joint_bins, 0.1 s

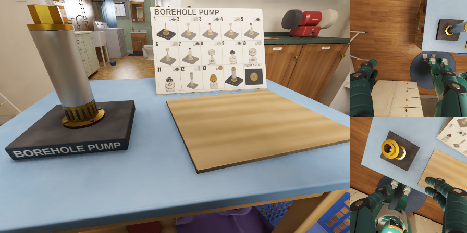R joints 137 35 -80 81 116 -94 137, 453 57 317, 0 2 -100, 50 -86 -1, 69, tips 0 -44 145, 12 43 147, -12 43 147. L joints 34 138 0 68 -47 116 -96, 341 508 493, 0 -1 -100, 0 -100 1, 126, tips 0 75 145, 12 -74 147, -12 -74 147. Torso joints 415. Base. Head -8 31. Camera 189 -12 208, 85 -11 -52, -13 -99 0

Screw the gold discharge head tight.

127 131 130 132 128 128 123 141 128 128 128 128 128 128 128 128 128 128 128 128 128 128 128 128 255 128 128 128 128 128 128 128 128 128 128 128 128 128 128 128
